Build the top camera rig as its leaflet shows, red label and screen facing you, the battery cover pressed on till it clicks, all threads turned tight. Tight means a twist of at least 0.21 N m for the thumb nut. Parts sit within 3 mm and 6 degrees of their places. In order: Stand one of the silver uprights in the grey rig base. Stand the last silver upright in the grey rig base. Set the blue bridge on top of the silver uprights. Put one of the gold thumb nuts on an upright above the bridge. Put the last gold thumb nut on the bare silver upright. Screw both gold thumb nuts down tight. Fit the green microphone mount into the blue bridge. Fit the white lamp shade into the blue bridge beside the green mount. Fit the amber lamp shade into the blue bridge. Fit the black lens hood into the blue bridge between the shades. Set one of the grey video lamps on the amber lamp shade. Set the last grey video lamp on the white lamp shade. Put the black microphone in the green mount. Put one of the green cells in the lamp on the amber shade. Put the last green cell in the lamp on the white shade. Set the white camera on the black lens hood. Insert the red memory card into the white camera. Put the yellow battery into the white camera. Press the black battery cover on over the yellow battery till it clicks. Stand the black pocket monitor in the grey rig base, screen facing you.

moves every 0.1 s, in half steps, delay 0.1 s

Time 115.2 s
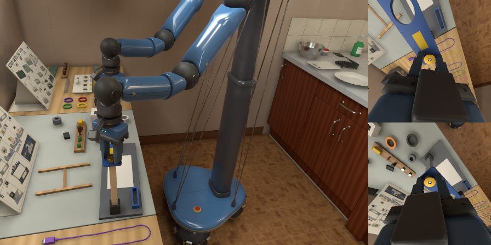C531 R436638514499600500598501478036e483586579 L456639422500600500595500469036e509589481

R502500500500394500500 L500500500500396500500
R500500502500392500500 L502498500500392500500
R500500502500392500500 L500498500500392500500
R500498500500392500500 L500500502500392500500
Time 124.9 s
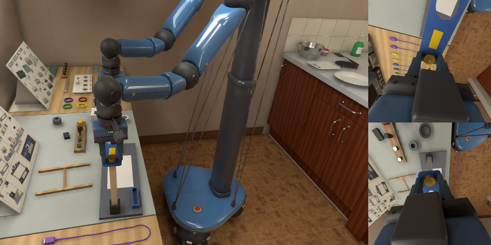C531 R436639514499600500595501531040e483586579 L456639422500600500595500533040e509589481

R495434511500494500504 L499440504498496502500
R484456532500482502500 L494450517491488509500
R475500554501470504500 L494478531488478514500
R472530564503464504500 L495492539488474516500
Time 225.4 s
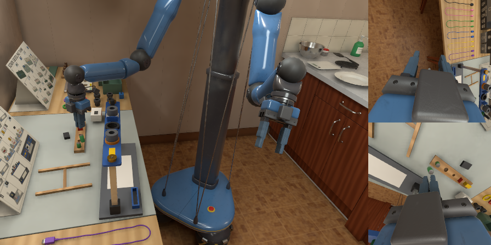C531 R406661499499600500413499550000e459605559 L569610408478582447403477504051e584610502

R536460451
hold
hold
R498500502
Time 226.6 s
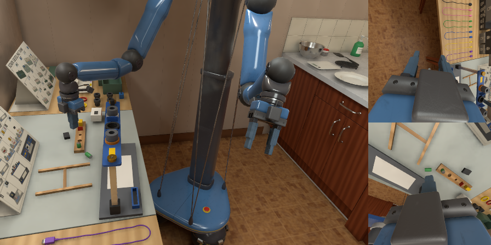C531 R402657490500600500413500549000e453604553 L561610406479582447403478503051e577610501

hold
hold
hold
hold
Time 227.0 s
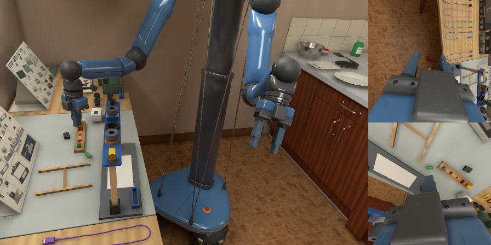C531 R405655490499600500413500549000e453604553 L564610407478582447403476503051e578610501

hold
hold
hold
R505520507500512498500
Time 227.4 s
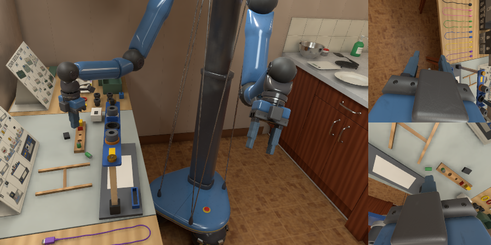C531 R404656490500600500413500549000e453604553 L563610406479582447403477503051e577610501

R502546512501526494536
R500554514501532492500
R498546512501534494500
R499536510501536494500
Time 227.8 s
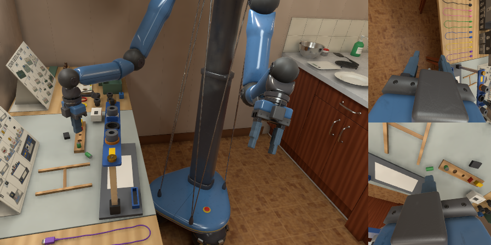C531 R404666493504600500426503567000e452604555 L563610406479582447403477503051e578610501

R503524508501536492500
R505516507501534494500
R503512506501534494500
R503512504501536494500
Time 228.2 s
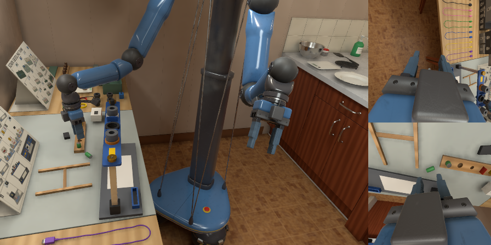C531 R405671494510600499447506585036e451603555 L563610407479582447403477503051e578610501

R501510504501536496500
R503508504501536496500
R503508504501536494500
R504508503501536494500
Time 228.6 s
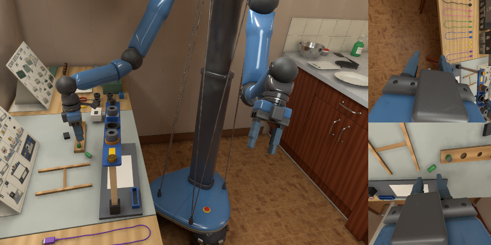C531 R405673495514599497473506596036e450603556 L563610406479582447403477503051e578610501

R504508503501536496500
R505508505501536496500
R505510505501536494500
R507510505501534494500
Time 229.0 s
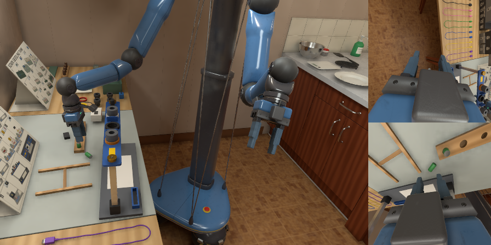C531 R406675496516599494501506600036e450604557 L563610406479582447403477503051e578610501

R507512507501534496500
R505512507499536496500
R505512505499536494500
R507514505501536494500
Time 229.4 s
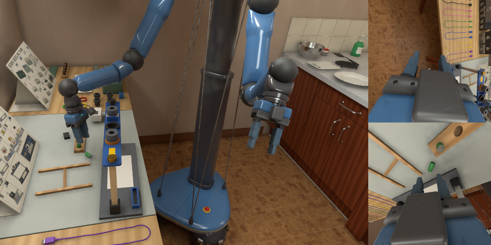C531 R407678497518598490528505596036e451606560 L563610406479582447403477503051e578610501

R507516505501536494500
R507518505501534494500
R505520505501532494500
R505522505501530496500
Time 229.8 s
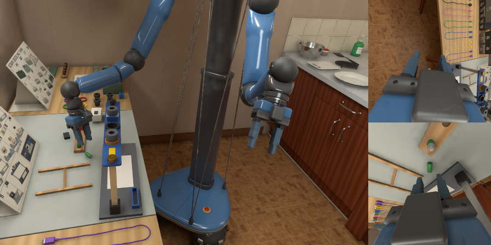C531 R409682498520597486552501585036e452607562 L563610406479582447403477503051e578610501

R504524503499524496500
R504526503500516498500
R502524502500510498500
R502516500
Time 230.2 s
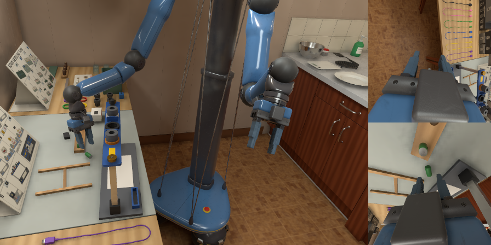C531 R410688499520597484563500577036e452607562 L563610407479582447403477503051e578610501

R498504500500502500500
hold
hold
hold
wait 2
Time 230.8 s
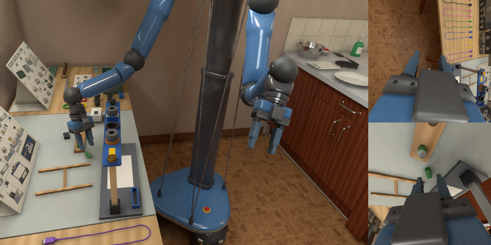C531 R409688499520597484564500577036e452607562 L563610407479582447403477503051e578610501

R498522500
R496544499500502500500
R496548499
R498538500
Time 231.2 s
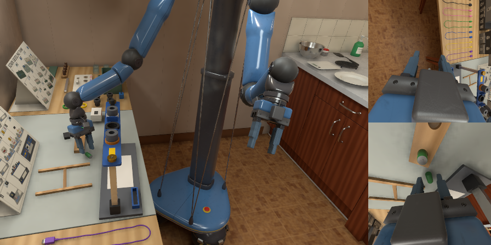C531 R409696499520597484565499576036e448604559 L563610407479582447403477503051e578610501

R500520502
hold
R500498500
R500498500498500500464
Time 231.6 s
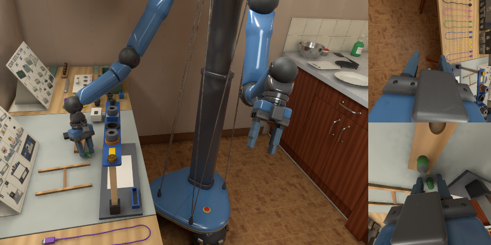C531 R409698499520597484565500576036e447603558 L563610406479582447403477503051e578610501

hold
R500500500
hold
hold
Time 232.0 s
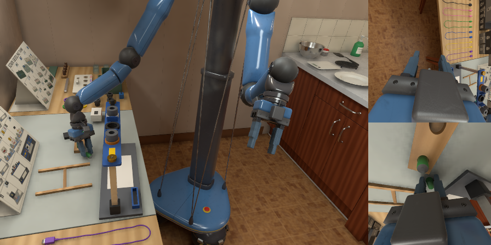C531 R409698499520596483565500576017e447603558 L563610406479582447403477503051e578610501

hold
hold
hold
R499472496
R501440492
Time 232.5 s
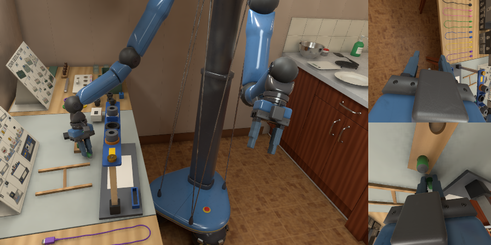C531 R408696498520596483565500576016e448604559 L563610406479582447403477503051e578610501

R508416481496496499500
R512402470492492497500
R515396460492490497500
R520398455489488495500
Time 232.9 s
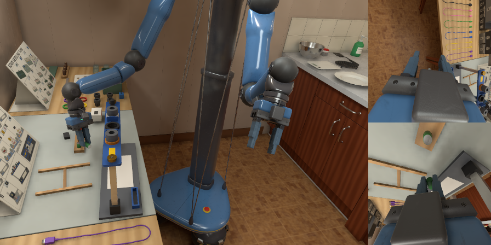C531 R411676492521595479561504579016e453608562 L563610407479582447403477503051e578610501

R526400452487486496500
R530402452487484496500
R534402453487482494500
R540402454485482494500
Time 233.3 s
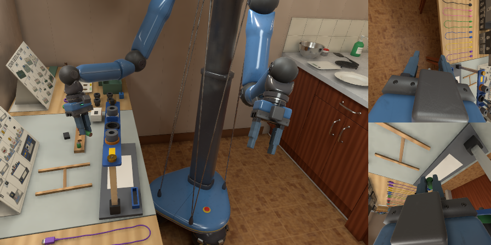C531 R417654482527592473552510585018e453606558 L563610406479582447403477503051e578610501

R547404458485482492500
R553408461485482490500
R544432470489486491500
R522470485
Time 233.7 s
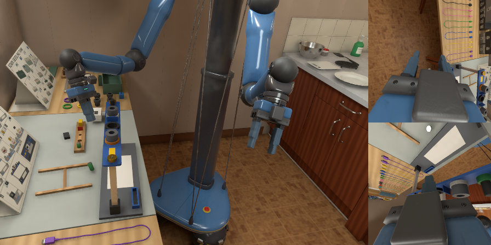C531 R428635474536588467542516589000e454604554 L563610406479582447403477503051e578610501

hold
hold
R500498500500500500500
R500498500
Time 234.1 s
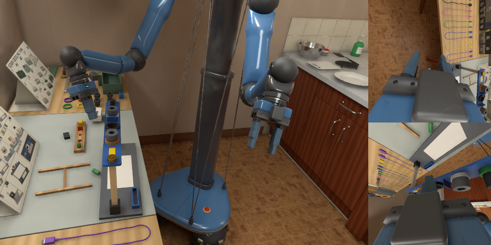C531 R428635473536587467541516590000e454604554 L563610406479582447403477503051e578610501

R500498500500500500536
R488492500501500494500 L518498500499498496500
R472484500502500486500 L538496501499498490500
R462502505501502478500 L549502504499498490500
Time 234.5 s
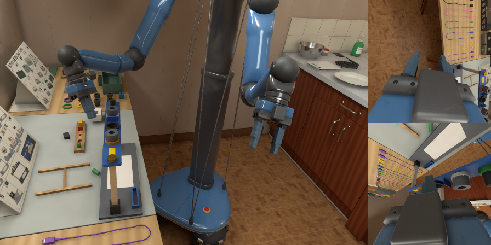C531 R425633473541586468542513590000e450602552 L567609407482582446402480502051e578610501

R465530513500506472500 L551514507499498492500
R479538521496512470500 L540514513497498496500
R491530527495514474500 L526506517496498501500
R501520526495512480500 L516500512496500503500
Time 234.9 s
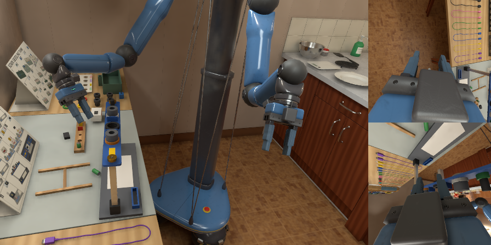C531 R420640477556575463550505586036e444600555 L576612409485582445401483501051e581612505

R505508520494510487500
R506502511497508492500
hold
hold
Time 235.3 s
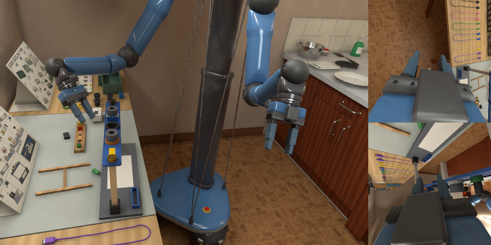C531 R421641480558570458556503583036e445603558 L577611409484581444402482502051e581612505

hold
hold
R500504502 L500504502
R500516502e500516500 L500514502e500516500
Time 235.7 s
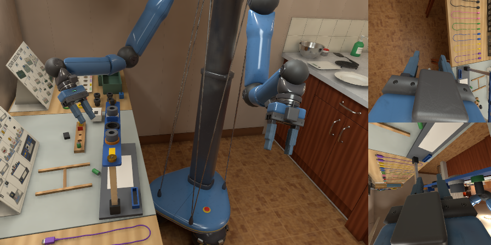C531 R421641479558570458555503583036e445603558 L576612409484581444402482502051e581612506

R500528502e500532500 L500528500e500532498
R500540500e500540500 L500540500e500540498
R500550498e500540500 L500548498e501542504
R500550500e500540500 L500548500e501542504
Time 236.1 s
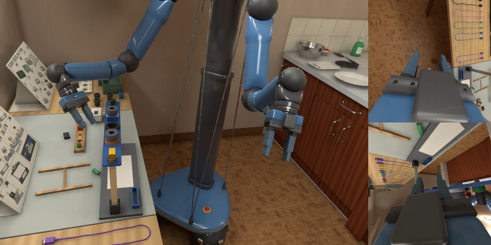C531 R421648480558570458555503583036e445608558 L577619409484582444402482502051e581618506

R500542500e500540500 L500542500e500540502
R500536500e500540500 L500538502e500540500
R500538502e500540500 L500538502e500540500
R500540502e500540500 L500538500e500540500
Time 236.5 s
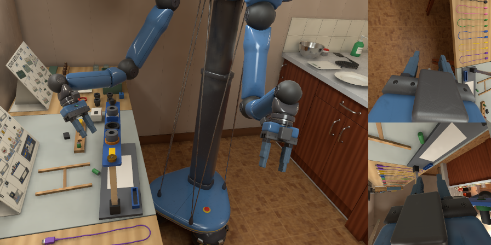C531 R421659480558570458555503583036e445619558 L576630409484582444402482502051e581630506

R500540500e500540500 L500540500e500540500
R500538500e500540500 L500540500e500540498
R500540500e500540500 L502540500e500540500
R500538500e500540500 L502536500e500538498
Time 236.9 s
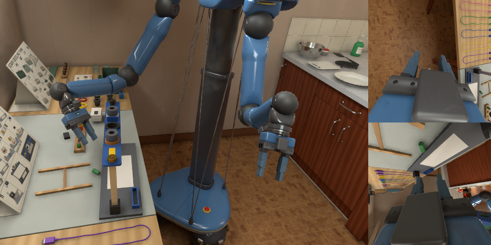C531 R421668480558570459555503583036e445628558 L577639409484581444402482502051e581638506

R500536500e500540500 L500536500e500540498
R500538500e500540500 L500538500e500540500
R502536500e500540500 L500536500e500540498
R500526500e500540500 L500526500e501536492
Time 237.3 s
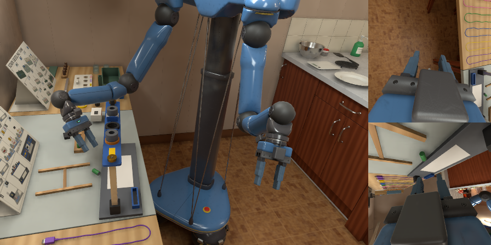C531 R421677479558570458555503583036e445637558 L577647409484581444402482502051e581647506

R500512502e500524500 L500512500e501522494
hold
L500500502
hold
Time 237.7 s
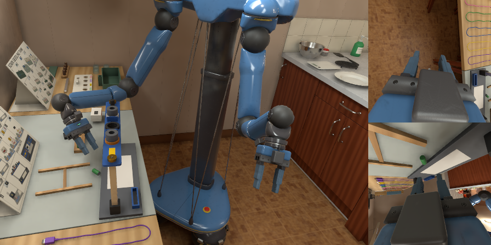C531 R421678480558570459555503583036e445640558 L577649409484581444402482502051e581650505

hold
R510518483497502492500
R518532465496506486500
R519532461499506490500
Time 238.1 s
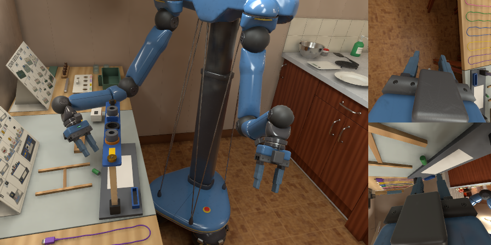C531 R423682476561566456557501582036e445639557 L577649409484581444402482502051e581650505

R516526468499504494500
R511520478
R505516489
R502508498
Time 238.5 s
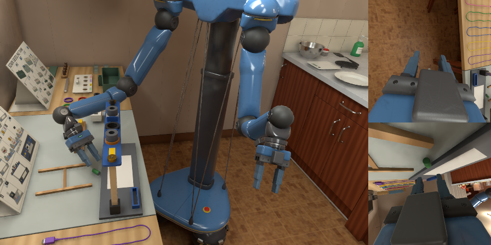C531 R425687471562564455558500581036e444637553 L577649409484581444402482502051e581650505

hold
hold
R500500500
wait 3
R500520500500496498500
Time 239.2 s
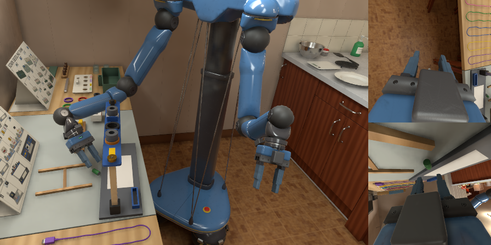C531 R426687471562564455559500581036e444637554 L577649409484581444402482502051e581650505

R502540500500494498500
R502544502500496500500
R500536502
R500520500
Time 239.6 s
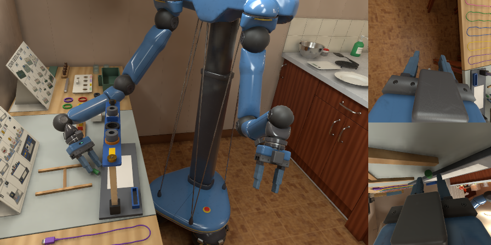C531 R426695471564564457556500583036e442634551 L576649409484581444402482502051e581650505

R500506500
hold
R500500502500500500464
hold
hold
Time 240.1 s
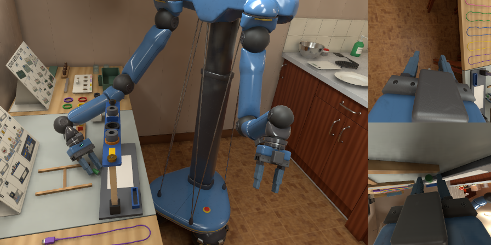C531 R426697471564564457556500583036e441633550 L577649409484581444402482502051e581650505

hold
hold
hold
hold
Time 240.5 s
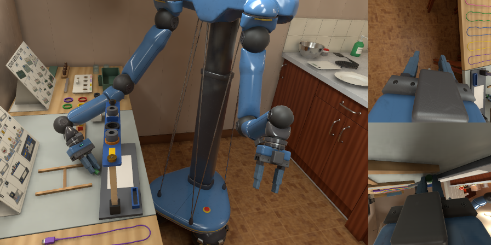C531 R426697471564564457556500583016e441633550 L577649409484581444402482502051e581650505

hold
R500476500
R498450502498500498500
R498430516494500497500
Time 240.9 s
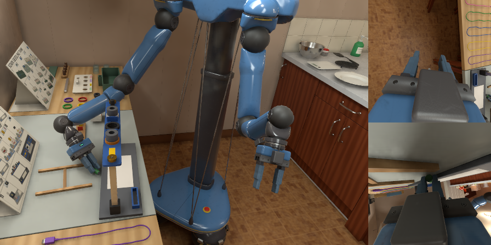C531 R426693471564564457556500583016e443635552 L576649409484581444402482502051e581650505

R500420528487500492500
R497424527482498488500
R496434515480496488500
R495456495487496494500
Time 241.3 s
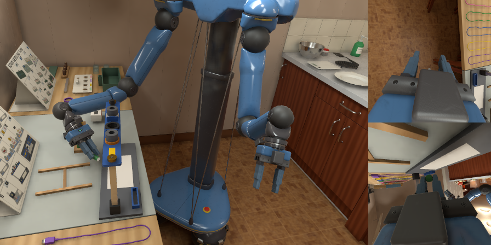C531 R425677476567556451556505583018e444639558 L577649409484581444402482502051e581650505

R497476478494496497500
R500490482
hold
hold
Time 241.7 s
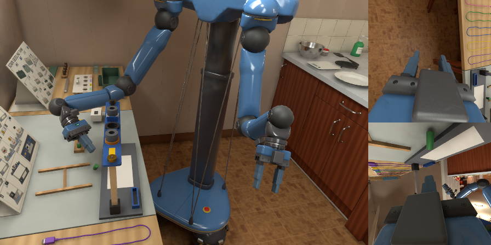C531 R424673473569552450554508584000e443637556 L577649409484582444402482502051e581650505

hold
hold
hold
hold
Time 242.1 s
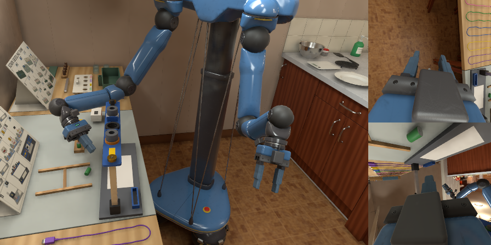C531 R424672473569552450554508584000e443637556 L577649409484581444402482502051e581650505

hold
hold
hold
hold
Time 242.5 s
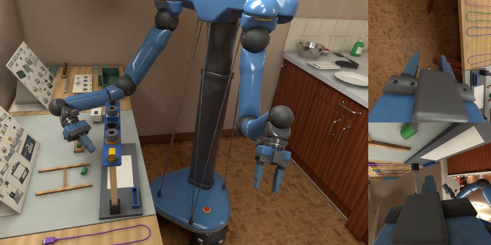C531 R424672473569552450554508584000e443637556 L577649409484581444402482502051e581650505

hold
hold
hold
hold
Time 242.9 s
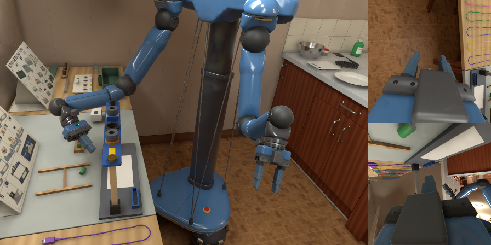C531 R424673473569552450554508584000e443637556 L577649409484581444402482502051e581650505

R494506501500512498500
R488514502499526496536
R486518502497534496500
R484518500497536496500
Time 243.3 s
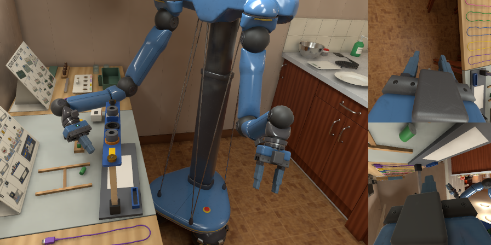C531 R423674473565551444562507578000e445640559 L576649409484581444402482502051e581650505

R484518500499538496500
R484516498499538496500
R484514498499538496500
R484512500501538496500
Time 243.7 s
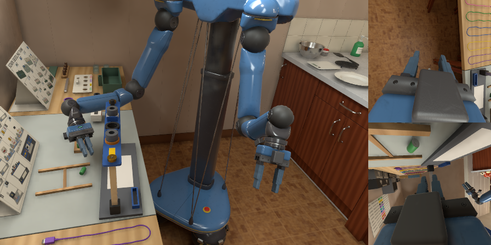C531 R419678473546548425583506555029e454648569 L577649409484581444402482502051e581650505

R484510500504536497500
R486510498504536497500
R485508496504538497500
R487506496504536497500
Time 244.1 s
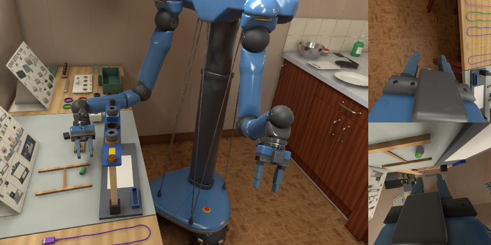C531 R416681472525550417596502529036e462652575 L577649409484581444402482502051e581650505

R487504496504536497500
R489504493504536497500
R491506493502530500500
R493512495500524500500
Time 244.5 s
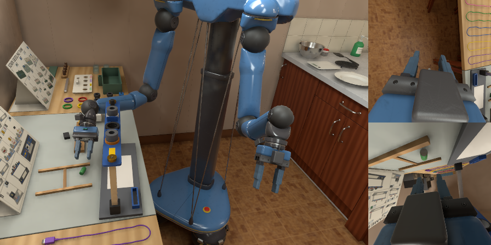C531 R413682471503552414600500503036e468655578 L577649409484581444402482502051e581650505

R496520497500516500500
R497526496500510500500
R498518498
hold
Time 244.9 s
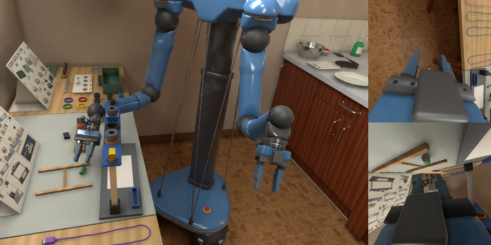C531 R412687470493552415600500492036e470655579 L577649409484581444402482502051e581650505

hold
hold
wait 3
R502520498
R504542497498498500500
